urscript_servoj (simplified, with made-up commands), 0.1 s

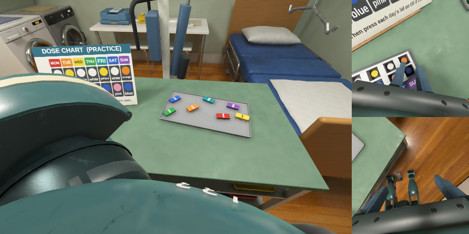R joints 134 45 -104 108 -56 97 -118, 375 -180 345, 0 0 -100, 0 -100 0, 110. L joints 75 144 -119 99 -35 38 -86, 69 621 43, 57 0 -82, -1 -100 0, 25. Torso joints 370. Base. Head 45 47. Camera 86 56 498, 48 48 -73, 71 -71 0
right: servoj([2.3388, 0.7823, -1.8188, 1.8931, -0.9688, 1.6977, -2.0606])
right: rq_move(0)
left: servoj([1.3125, 2.5115, -2.0704, 1.7296, -0.6125, 0.6593, -1.4939])
left: rq_move(198)
set_torso([0.370])
set_base([0.000, 0.000, 0.0000])
set_head([0.7831, 0.8182])

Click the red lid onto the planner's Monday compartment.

left: servoj([1.3119, 2.5113, -2.0685, 1.7300, -0.6131, 0.6625, -1.4955])
left: rq_move(186)
